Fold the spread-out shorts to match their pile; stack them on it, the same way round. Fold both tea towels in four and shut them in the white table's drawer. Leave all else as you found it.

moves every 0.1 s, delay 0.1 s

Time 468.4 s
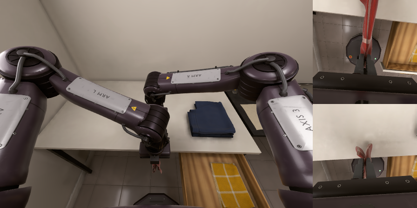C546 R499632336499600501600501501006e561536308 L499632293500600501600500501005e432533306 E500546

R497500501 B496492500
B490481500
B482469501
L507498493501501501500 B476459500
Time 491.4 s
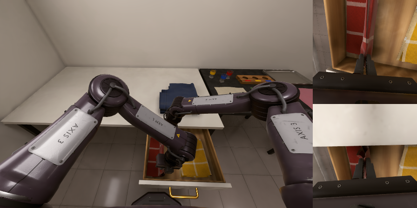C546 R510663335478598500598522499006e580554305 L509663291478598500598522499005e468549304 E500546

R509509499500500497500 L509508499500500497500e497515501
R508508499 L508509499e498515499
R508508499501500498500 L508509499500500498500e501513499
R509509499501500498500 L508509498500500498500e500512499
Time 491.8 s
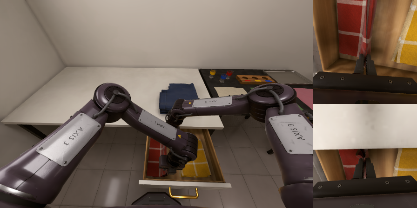C546 R514668335481598500598519499006e580557305 L513668291481598500598519499005e468557304 E500546

R509510498500501498500 L508509498500500498500e500515499
R508507500500501498500 L509508500500500498500e498513499
R508509499500500498500 L508509499500500498500e501514498
R508508499500500498500 L508508498500500498500e500513498
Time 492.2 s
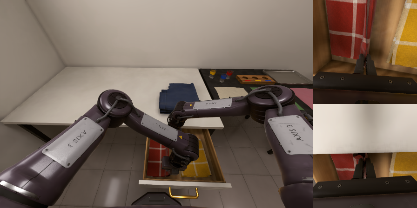C546 R518671335484599500599516498006e581557305 L517671291484599500599516499005e468561303 E500546

R506506499500500498500 L506507499e499512498
R504505499 L504505499500500499500e497510499
R502502500 L502502499
hold
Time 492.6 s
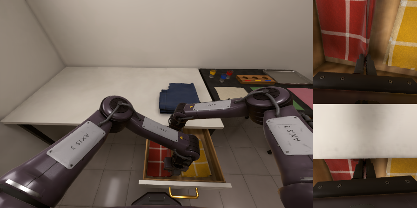C546 R520674335486599500599514498006e581558305 L520674291486599500599514499005e469566302 E500546

hold
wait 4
R498499500
hold
R499499499
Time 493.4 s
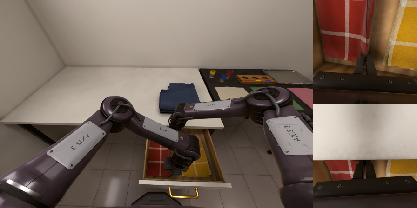C546 R520674335486599500599514498006e581559305 L520674291485599500599515499005e469566302 E500546

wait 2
R500500499500500499520 L500500499501500499521
R501500499
R501500499 L500500499500500499500
R502499499501500499500 L501500499
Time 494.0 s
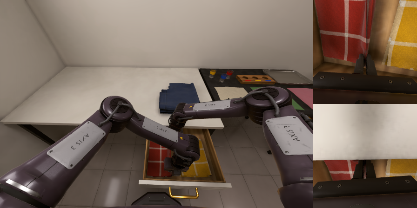C546 R521674335486599500599514498006e580559305 L520674291486599501599514499012e469566302 E500546

R502499499 L501500499500500499500
R501499499500500499500 L501499499
R500500499
L500499499
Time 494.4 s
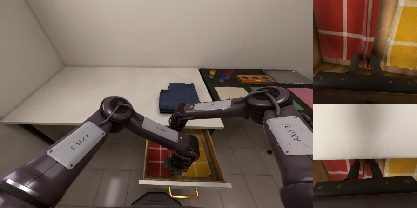C546 R522674335488599500599512498026e581558305 L521674291487599500599513499026e468567302 E500546

hold
hold
R502499499500500499500 L502500499500500498500
R506500499500500497500 L506501499500500497500
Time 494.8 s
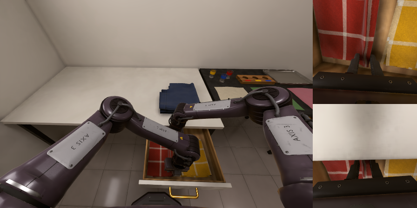C546 R522674335488599500599512498026e580558305 L521674291488599500599512499026e468567302 E500546

R510500499500500495500 L510501499500500495500
R513500499500500494500 L513500499500500494500e493508500
R513500499500500493500 L513500499500500493500e491512500
R512500499500500494500 L511500499500500494500e490508501
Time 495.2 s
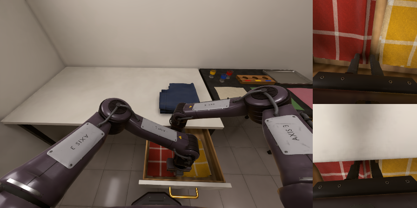C546 R527675335495600500600505498026e579558305 L526675291495600500600505499026e467569302 E500546

R507496499500500496500 L507496499500500496500e495503501
R503490498 L503491500
R500486498 L501486499
R501484499 L500484498
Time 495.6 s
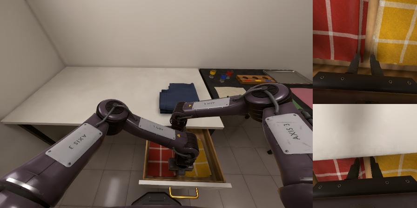C546 R530672335500600500600500499026e579556305 L529673291500600500600500499026e465570303 E500546

R500485499 L499485499
R499486499 L499486500
R500486499 L500487500
R500486499 L500487499
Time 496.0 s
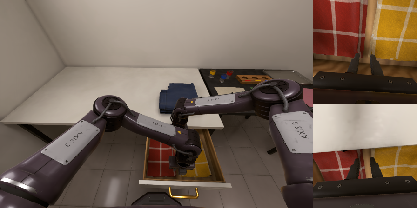C546 R530666335500600500600500499026e581552305 L529666291500600500600500499026e464567304 E500546

R499486499 L500486499e499490502
R499487499 L499486499e500487502
R500487499 L499487499e499488502
R500487499 L499487499
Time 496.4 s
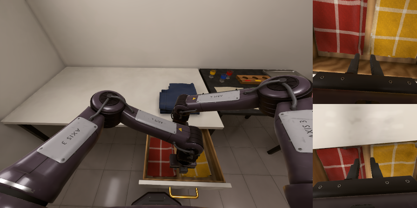C546 R530661335500600500600500498026e583549304 L529661291500600500600500499026e464563305 E500546

R499487499 L499487499
R499486500 L499487499
R499486499 L499487499
R499487499 L500487499
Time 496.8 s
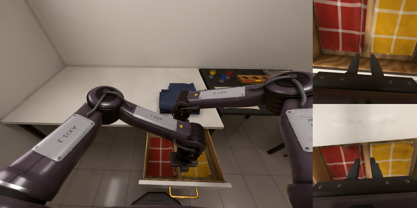C546 R530655335500600500600500498026e584546304 L529656291500600500600500499026e463559305 E500546

R500489499e498493500 L500489499
R500492499 L499493499
L499496499
hold
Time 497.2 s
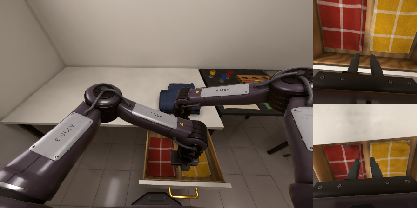C546 R530651335500600500600500498026e585543303 L529651291500600500600500499026e462557305 E500546

hold
R499499499
hold
R499496499 L499496499
R499490499e498491501 L499490499e500492500
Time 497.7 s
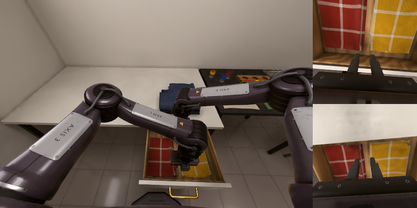C546 R530651335500600500600500498026e585543303 L529651291500600500600500499026e462557305 E500546

R499483499e498484501 L499484499e500484500
R499479499e498480501 L499479499e500479500
R499475499e499478500 L499475499e499477500
R499473499e500478500 L499473499e499477500
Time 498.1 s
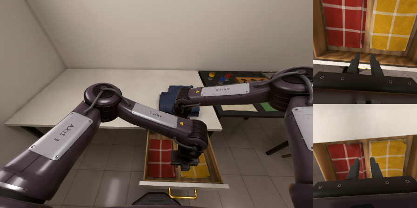C546 R530650335500600500600500499026e585544303 L530650291500600500600500499026e462558305 E500546

R500476499e500480500 L499477499e499479500
R500479499e499481501 L499479499e500480500
R499478499e498479501 L499478499e500479500
R499478499e498479501 L499478499e500479500
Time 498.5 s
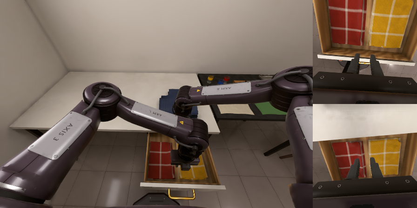C546 R530649335500600500600500498026e585543303 L530649291500600500600500499026e462557305 E500546

R499479499e498480501 L499479499e500479500
R499478499e499480501 L499478499e500479500
R499477499e499479501 L499477499e499479500
R499478499e499479501 L499478499e499479500
